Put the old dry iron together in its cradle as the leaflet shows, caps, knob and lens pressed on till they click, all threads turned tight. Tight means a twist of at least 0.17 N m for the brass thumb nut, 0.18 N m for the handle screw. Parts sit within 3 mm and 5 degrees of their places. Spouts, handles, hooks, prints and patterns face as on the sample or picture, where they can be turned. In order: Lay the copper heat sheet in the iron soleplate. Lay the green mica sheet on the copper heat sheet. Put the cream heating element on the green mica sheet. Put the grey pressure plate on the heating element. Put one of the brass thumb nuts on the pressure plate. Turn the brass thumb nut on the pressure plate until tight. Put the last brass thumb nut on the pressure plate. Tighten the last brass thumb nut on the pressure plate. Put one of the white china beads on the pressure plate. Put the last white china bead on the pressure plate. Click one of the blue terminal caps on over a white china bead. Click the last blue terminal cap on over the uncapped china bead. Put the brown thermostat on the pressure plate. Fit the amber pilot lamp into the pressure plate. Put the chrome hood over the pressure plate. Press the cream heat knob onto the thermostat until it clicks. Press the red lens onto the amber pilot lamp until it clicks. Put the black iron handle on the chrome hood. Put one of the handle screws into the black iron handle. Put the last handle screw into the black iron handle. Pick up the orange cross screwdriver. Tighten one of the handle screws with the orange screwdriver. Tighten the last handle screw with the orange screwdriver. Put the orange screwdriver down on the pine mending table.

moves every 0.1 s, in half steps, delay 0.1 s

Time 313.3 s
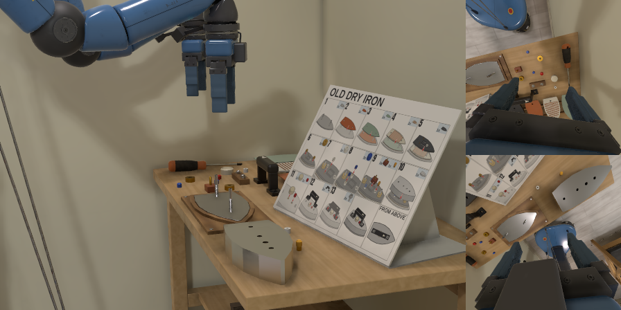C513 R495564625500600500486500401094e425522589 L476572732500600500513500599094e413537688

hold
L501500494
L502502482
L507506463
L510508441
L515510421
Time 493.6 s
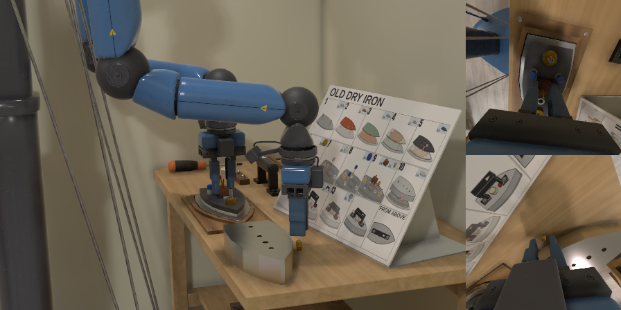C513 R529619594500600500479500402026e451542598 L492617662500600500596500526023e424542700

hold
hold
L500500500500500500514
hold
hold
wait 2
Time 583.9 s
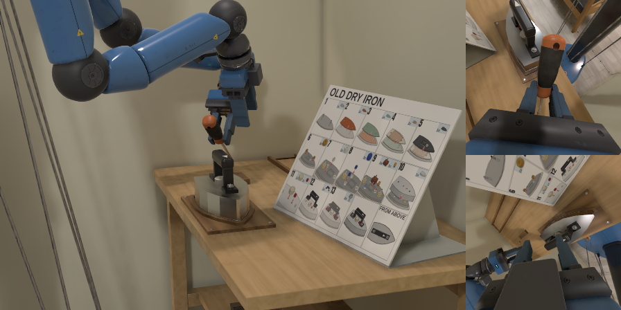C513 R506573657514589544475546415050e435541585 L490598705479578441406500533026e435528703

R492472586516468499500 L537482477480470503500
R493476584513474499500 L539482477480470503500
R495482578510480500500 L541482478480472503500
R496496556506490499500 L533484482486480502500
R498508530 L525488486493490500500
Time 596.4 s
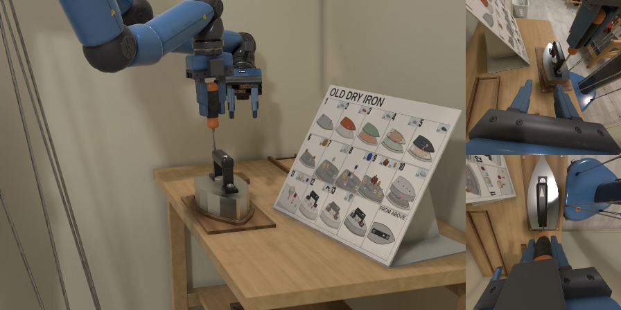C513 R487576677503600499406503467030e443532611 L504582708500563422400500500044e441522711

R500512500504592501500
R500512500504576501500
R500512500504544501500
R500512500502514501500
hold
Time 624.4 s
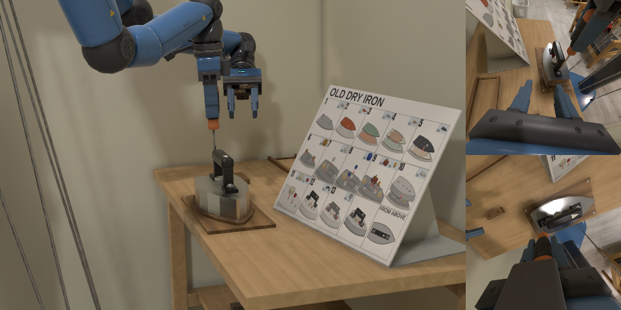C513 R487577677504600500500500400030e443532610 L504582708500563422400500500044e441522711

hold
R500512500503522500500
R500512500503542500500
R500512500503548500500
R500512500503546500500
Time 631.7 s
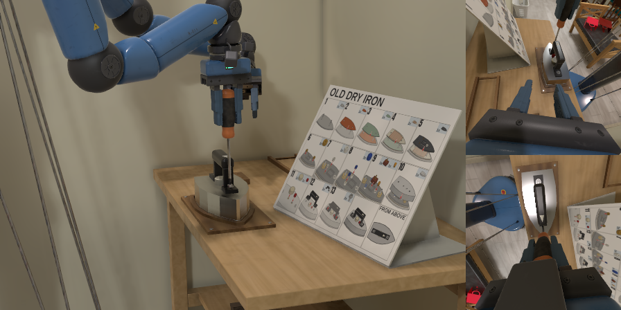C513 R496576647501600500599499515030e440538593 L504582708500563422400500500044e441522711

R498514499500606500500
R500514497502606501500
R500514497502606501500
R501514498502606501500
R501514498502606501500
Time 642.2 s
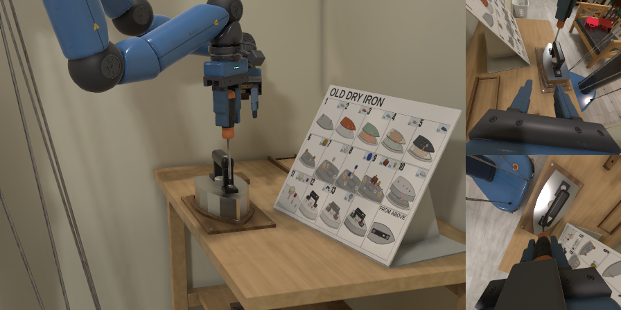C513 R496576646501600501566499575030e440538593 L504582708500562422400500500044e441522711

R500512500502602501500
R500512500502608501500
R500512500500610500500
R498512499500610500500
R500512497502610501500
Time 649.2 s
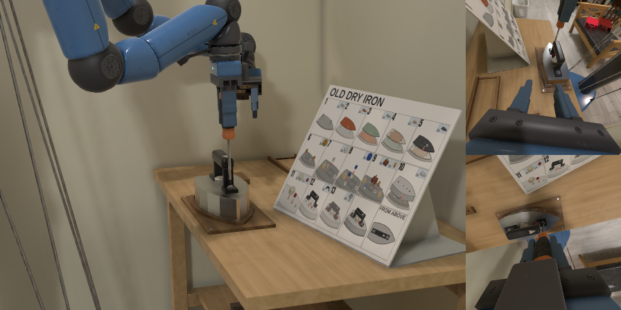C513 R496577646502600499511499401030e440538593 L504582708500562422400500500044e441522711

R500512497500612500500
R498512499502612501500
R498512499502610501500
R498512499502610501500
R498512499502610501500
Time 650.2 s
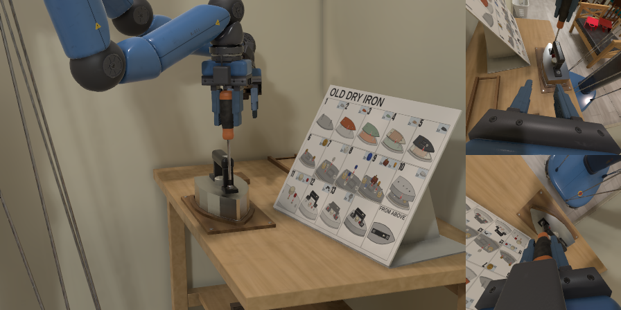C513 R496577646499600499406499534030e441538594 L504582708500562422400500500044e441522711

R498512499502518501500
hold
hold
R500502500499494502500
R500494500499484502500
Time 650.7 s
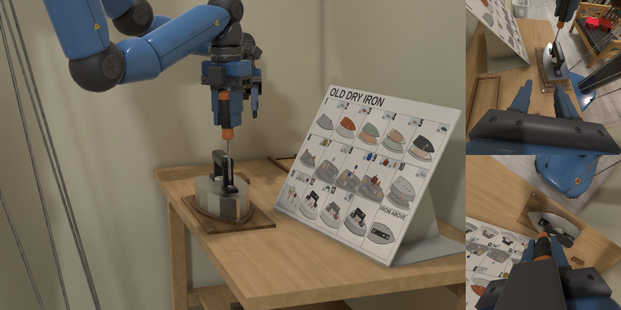C513 R496577646499600500415500552030e440538593 L504582708500563422400500500044e441522711

R500492500499462502500
R498494499500436500500
R498498499500412500500
R498498499500398500500
R500498500500394500500
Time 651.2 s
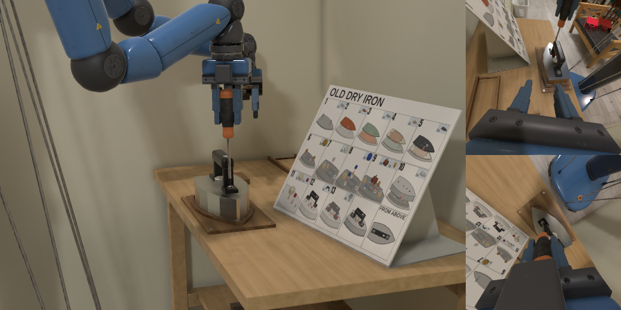C513 R496576646499600499400499507030e441538594 L505582708500562422400500500044e441522711

R500500500500394500500
R500500500499392502500
R500500500499392502500
R500498500500392500500
R498498499500392500500
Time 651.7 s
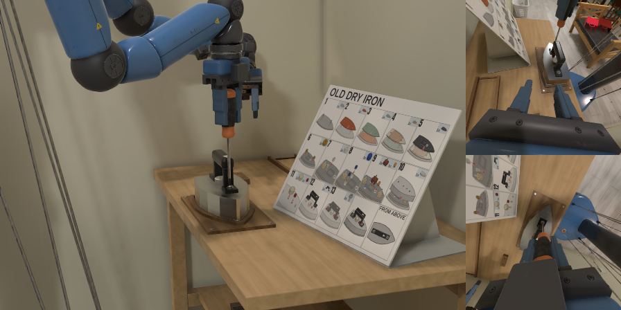C513 R496576646500600498442498419030e441538594 L505582708500562422400500500044e441522711

R498500499500392500500
R500500500500392500500
R502500501500392500500
R502498501500392500500
R500498500500392500500
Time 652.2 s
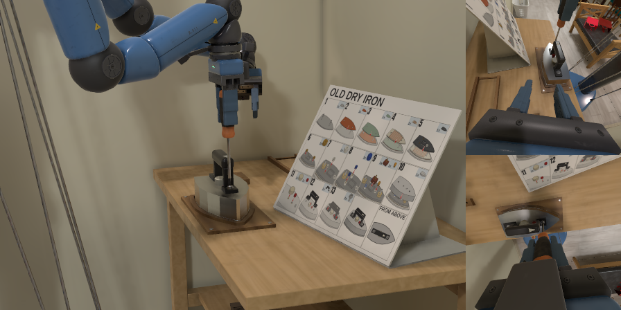C513 R496576646501600499540499408030e440538593 L505582708500562422400500500044e441522711

R500500500500392500500
R500500500500392500500
R498498499500392500500
R498498499500392500500
R500500500500392500500
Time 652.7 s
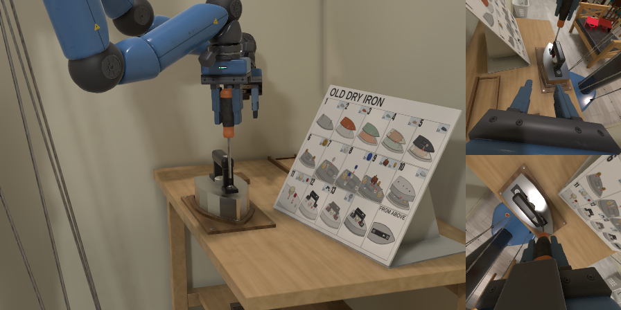C513 R496576646501600501599499488030e440539593 L505582708500562422400500500044e441522711

R499500502500392500500
R499498502500394500500
R498498499500406500500
R498500499501424498500
R500504500501456498500
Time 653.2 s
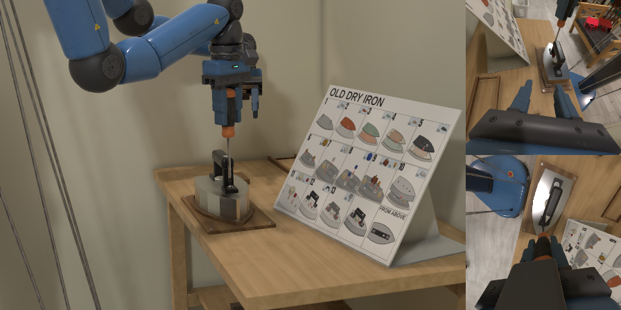C513 R496576646500600501565499576030e440538593 L505582708500562422400500500044e441522711

R500506500
R498510499500504500500
R500514500500514500500
R500512500500540500500
R500512500500566500500
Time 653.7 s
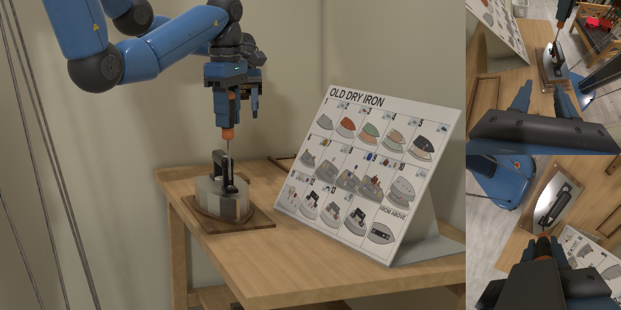C513 R496577646500600501553499585030e440538593 L504582708500562422400500500044e441522711

R500512500500588500500
R501514498502604501500
R501514498502608501500
R500514500500610500500
R500514500500610500500
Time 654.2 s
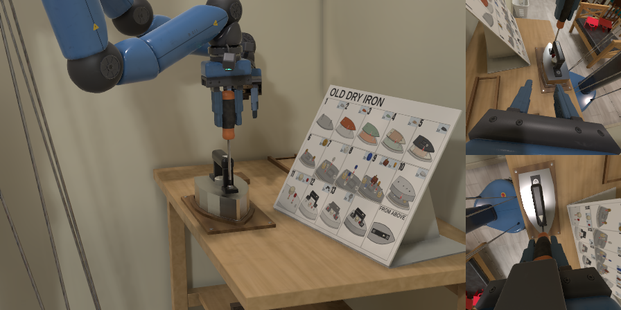C513 R496577646501600501600499508030e440538593 L504582708500563422400500500044e441522711

R500514497500610500500
R500514497500610500500
R500514497500610500500
R500514497500610500500
R500514497500610500500
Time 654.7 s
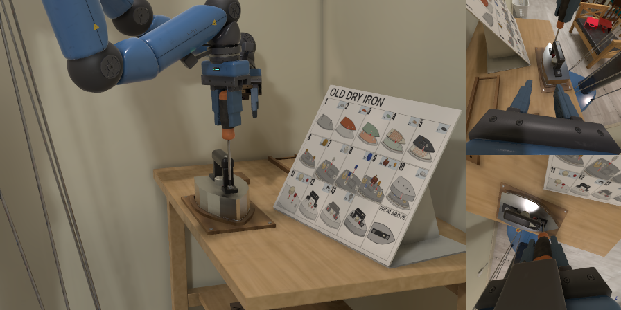C513 R496577646502600499566498425030e440538593 L504582708500562422400500500044e441522711

R500514497502610501500
R500514497502610501500
R500514497500610500500
R498514499499610502500
R498514499502610501500
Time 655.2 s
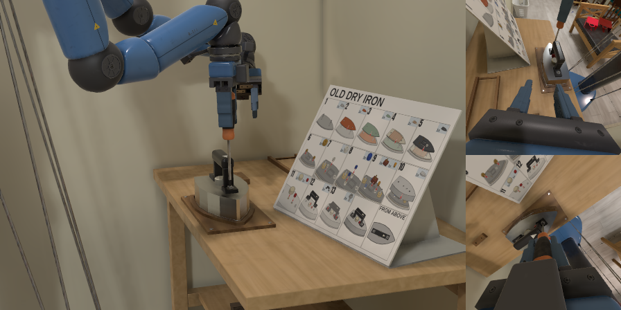C513 R496577646501600499470499405030e440538593 L504582708500562422400500500044e441522711

R500514497502610501500
R500514497502610501500
R498514499502610501500
R500514500499610502500
R500514500500608503500
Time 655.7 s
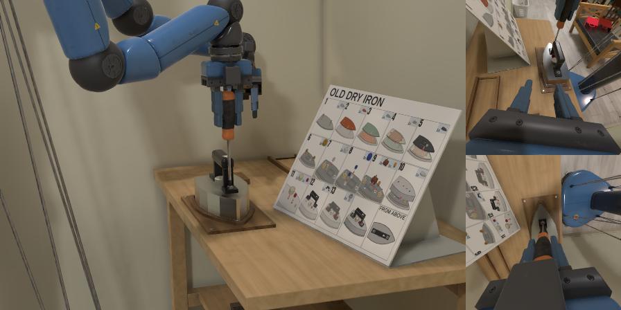C513 R496577646500600499403500477030e440538593 L504582708500562422400500500044e441522711

R498514499502598501500
R498514499500580500500
R498514499500546500500
hold
hold
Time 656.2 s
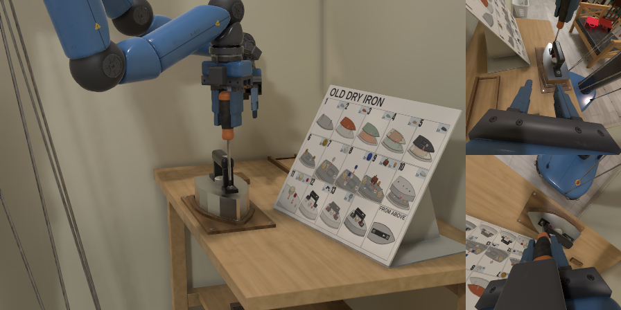C513 R496577646499600500414499552030e441538593 L504582708500562422400500500044e441522711

hold
R500504500500496503500
R500494500500486503500
R500492500500460500500
R498494499500434500500
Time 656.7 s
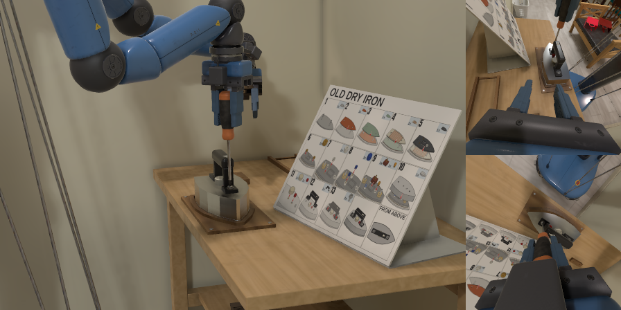C513 R496577646499600500412499548030e441538593 L505582708500562422400500500044e441522711

R497498498500414500500
R498498499500400500500
R500500500500394500500
R502500501500392500500
R500500500500392500500
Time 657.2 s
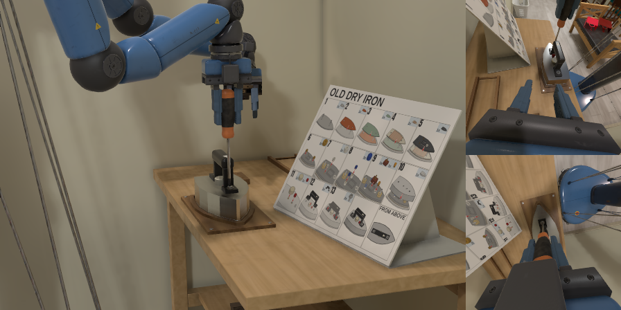C513 R496576646499600499405499467030e441538594 L504582708500562422400500500044e441522711

R500498500500392500500
R500498500498392499500
R500500500498392499500
R498500499500392500500
R500500500500392500500
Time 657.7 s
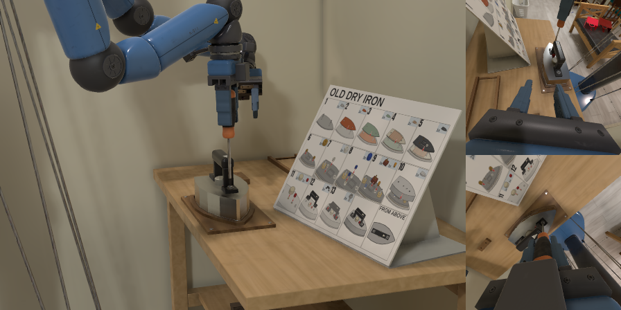C513 R496576646501600498480499402030e440538594 L505582708500562422400500500044e441522711

R500500500500392500500
R500498500500392500500
R500498500500392500500
R500500500498394499500
R500500500498392499500
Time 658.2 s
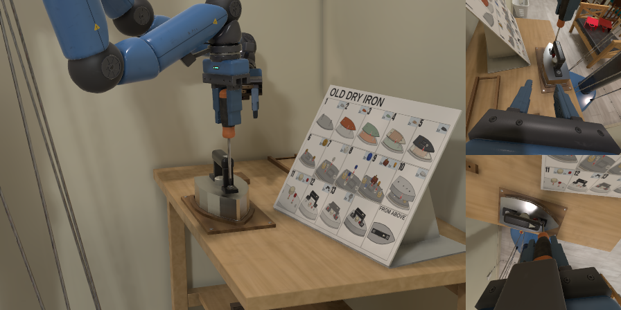C513 R496576646502600500580499440030e440539593 L505582708500562422400500500044e441522711

R498498499500392500500
R498498499500392500500
R500500500500392500500
R499500502500392500500
R499498502498394499500
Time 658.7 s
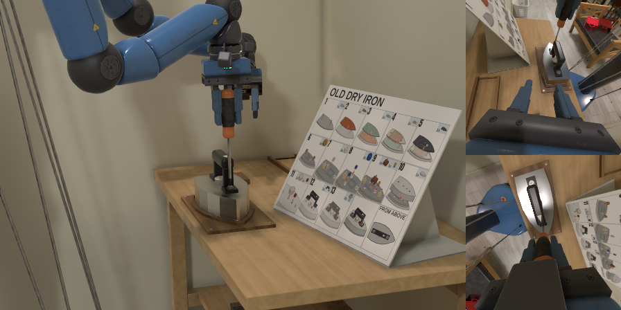C513 R496576646501600502596498529030e440539593 L505582708500562422400500500044e441522711

R498498499498406499500
R498500499500424500500
R500504500500456500500
R500508500500486500500
R500510500500504500500
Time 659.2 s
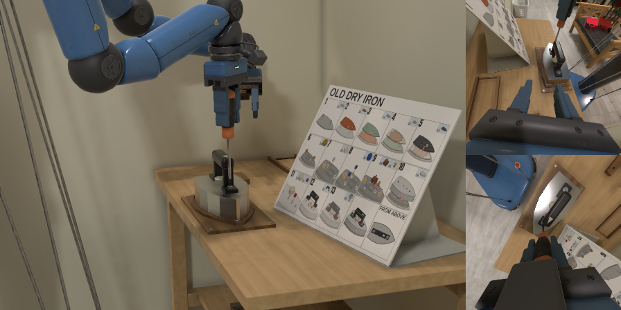C513 R496577646500600501549499587030e440539593 L505582708500562422400500500044e441522711

R500512500500514500500
R500514500500536500500
R500514500500558500500
R501514498502576501500
R501514498502590501500
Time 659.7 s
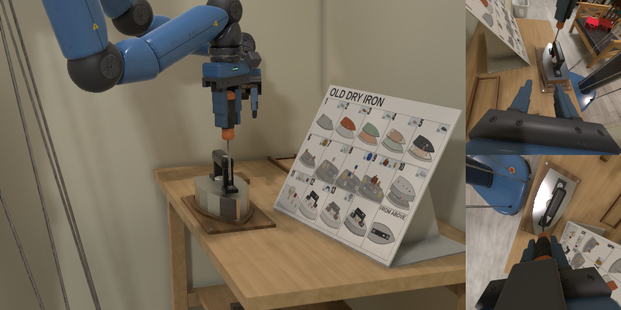C513 R496577646501600501569499572030e440538593 L504582708500562422400500500044e441522711

R500514500500594500500
R500514500500594500500
R500514497500596500500
R500514497500596500500
R501514498500596500500
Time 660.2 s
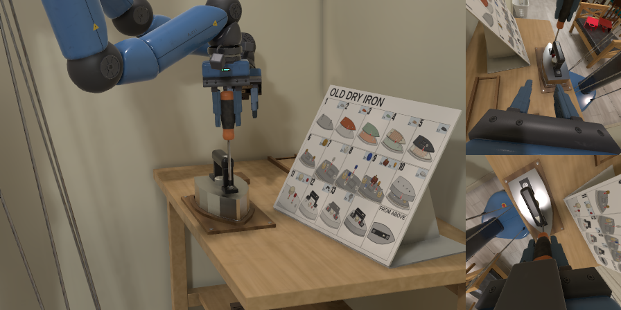C513 R496577646502600501600498494030e440539593 L504582708500562422400500500044e441522711

R501514498500596500500
R500514497500596500500
R500514497500594500500
R500514497500582500500
R501514498500568500500
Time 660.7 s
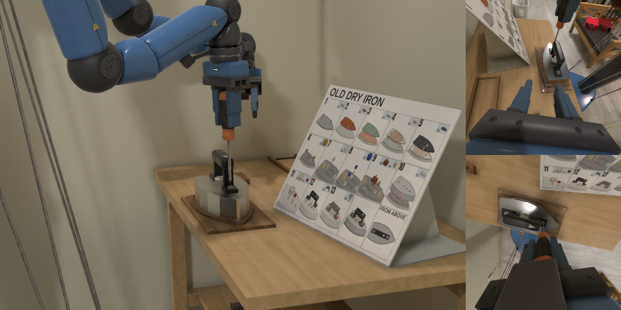C513 R496577646502600500558498419030e440539593 L504582708500562422400500500044e441522711

R501514498500542500500
hold
hold
R500514497500532500500
R500514497500564500500
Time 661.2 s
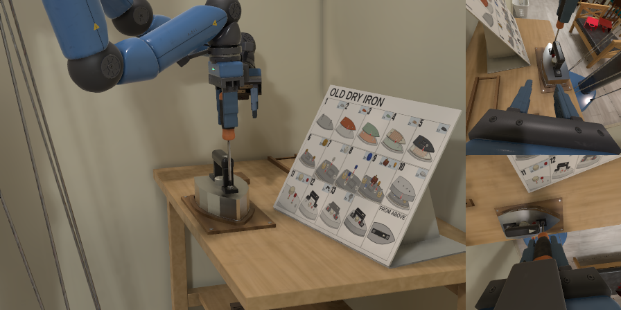C513 R496577646502600499530499405030e440538593 L504582708500562422400500500044e441522711

R500514497500574500500
R501514498500570500500
R501514498500546500500
hold
hold
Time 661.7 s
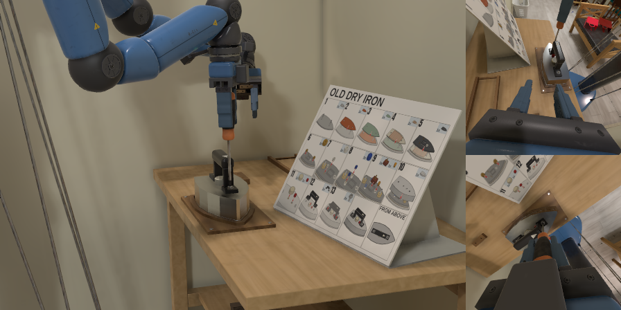C513 R496577646501600498477499403030e440538594 L504582708500562422400500500044e441522711

R500508497500500500500
R500502497500494500500
R501492498
R506480499499498502500
R524472505
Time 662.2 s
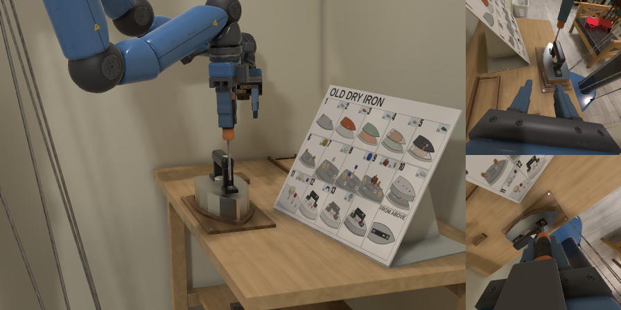C513 R496577646501600499480499402030e440539593 L505582708500562422400500500044e441522711

R542470514
R548476530508502499500
R545480548518502496500
R530476557526502495500
R515472561532504494500 L500498497
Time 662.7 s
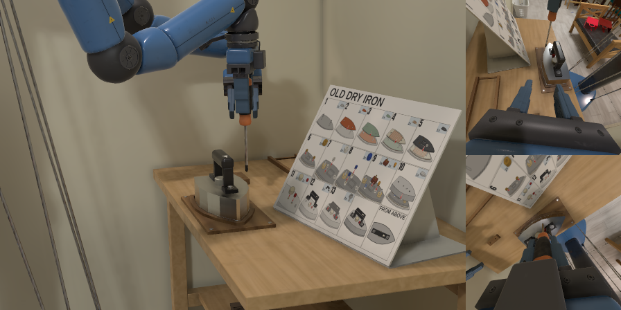C513 R506570653502600505479505402030e448535599 L505582708500562422400500500044e441522711

R503478564533504492500 L502492487500502500500
R497488565534502490500 L507484473503508500500
R499512556536504492500 L516474455506518499500
R501536543535504493500 L523466435508526499500
R503550527533504492500 L526466425508530499500
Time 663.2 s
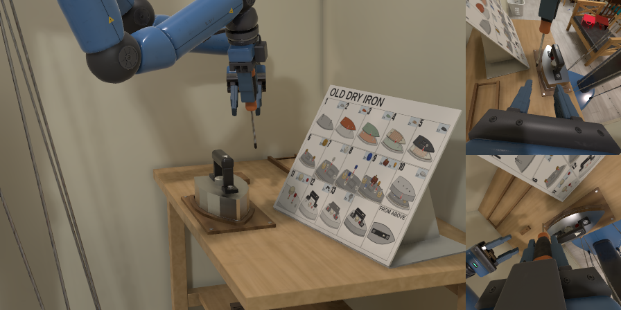C513 R508567670510593535478536409030e446536598 L506579702495564423400500507044e443522708

R502554514530504492500 L523472425508528499500
R501544506522502494500 L511488444506518499500
R499532502512500497500 L500504466501508498500
R497516500
L498502499
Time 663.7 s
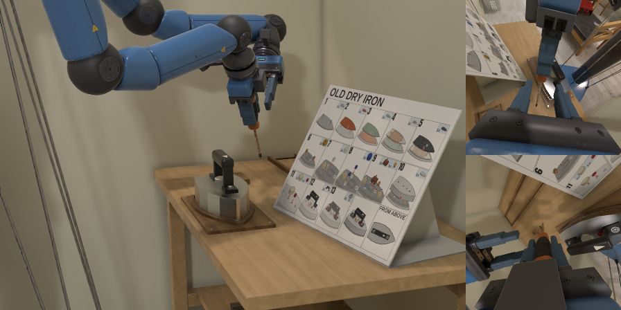C513 R509579674515582555478557421030e439539590 L511574685481569430404501527044e448521699

hold
hold
hold
hold
L496506495
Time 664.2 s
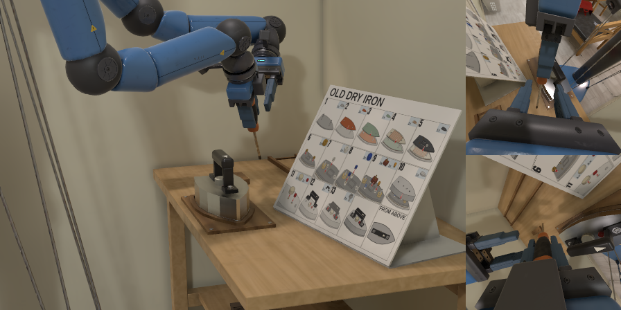C513 R509579674515582555478557421030e439539590 L511574685481569430404501527044e448521699

L497514490
L495524479
L494532471
L492538464499500502500
L492534464
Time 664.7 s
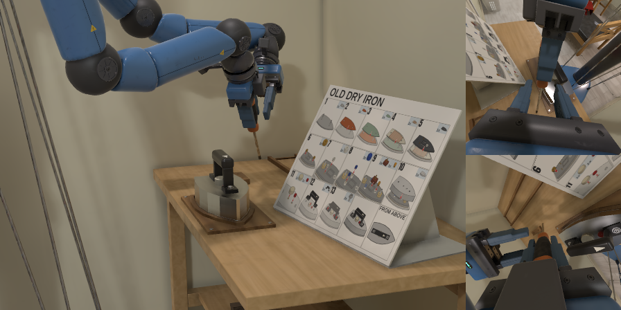C513 R509579674515582555478557421030e439539590 L510580681481568430404501527044e447522697

L492524474
L495514484
L498506493
hold
hold
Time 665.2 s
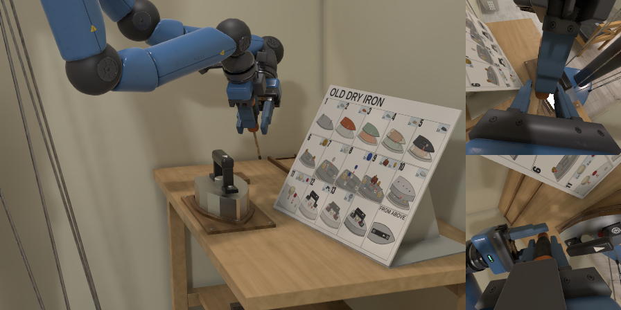C513 R509579674515582555478557421030e439539590 L508586675480568429404500527044e446524695

L500500500500500500460
L500500500500500500460
L500498500500500500460
hold
L500500500500500500464
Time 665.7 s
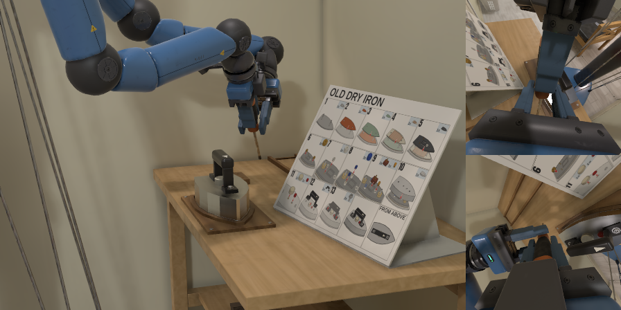C513 R509579674515582555478557421030e439539590 L509586675480568429404500527029e446524695

hold
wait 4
R500502500
R500504500500500500518
hold
hold
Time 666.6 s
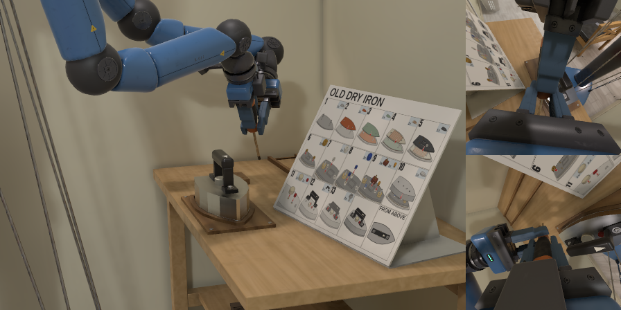C513 R509580674515582556478557421030e439539590 L509586675481568429404500527026e447523695

hold
hold
hold
hold
hold
R498494496
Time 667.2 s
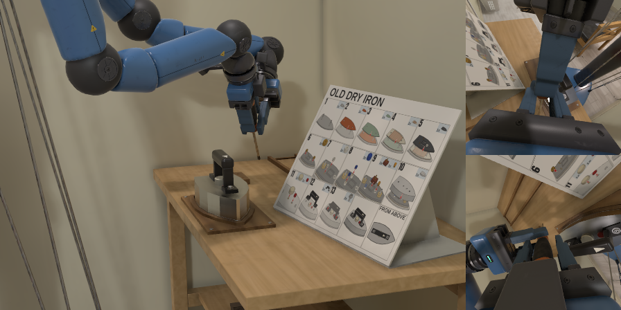C513 R509580674515582555478557421048e439539590 L509586675480568429404500527026e447523695

R497486490
R494472481
R490458473
R487446463
R488440459
